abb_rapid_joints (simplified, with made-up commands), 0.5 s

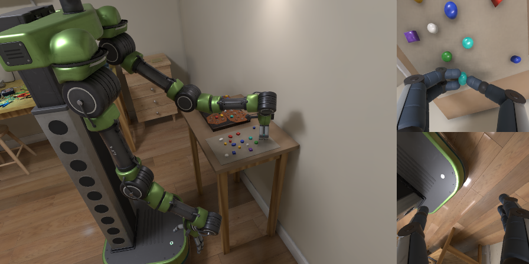R joints 17 0 57 15 -112 24, 257 -248 456, -29 8 -95, 73 -63 -28, 126, tips 0 -75 146, 12 74 147, -12 74 147. L joints -26 48 49 -40 -101 -88, 689 6 802, 0 0 -100, 28 96 0, 9, tips 0 14 129, 12 -12 131, -12 -11 131. Torso joints 500. Base. Camera 329 -868 1505, 5 81 -58, 99 -12 -9
T_ROB_R: MoveAbsJ [17.1,0.0,57.3,15.2,-111.8,23.7], v10, fine, tool0;
T_ROB_R: g_MoveTo 126.1;
T_ROB_R: Set_thumb [0.0,-74.8,145.6];
T_ROB_R: Set_index [11.5,73.6,146.7];
T_ROB_R: Set_middle [-11.5,73.6,146.7];
T_ROB_L: MoveAbsJ [-25.6,48.4,48.9,-40.2,-101.3,-87.5], v10, fine, tool0;
T_ROB_L: g_MoveTo 8.7;
T_ROB_L: Set_thumb [0.0,14.4,129.0];
T_ROB_L: Set_index [11.5,-11.7,130.7];
T_ROB_L: Set_middle [-11.5,-11.2,131.0];
Set_torso [499.9];
Set_base [0.0,0.0,0.0];

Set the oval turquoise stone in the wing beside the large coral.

T_ROB_R: MoveAbsJ [17.1,0.0,57.3,15.2,-111.7,23.7], v10, fine, tool0;
T_ROB_L: MoveAbsJ [-21.9,28.6,87.4,-37.3,-100.6,-118.5], v400, fine, tool0;
T_ROB_L: g_MoveTo 4.9;
T_ROB_L: Set_thumb [0.0,12.3,128.2];
T_ROB_L: Set_index [11.5,-10.6,130.7];
T_ROB_L: Set_middle [-11.5,-9.5,130.1];
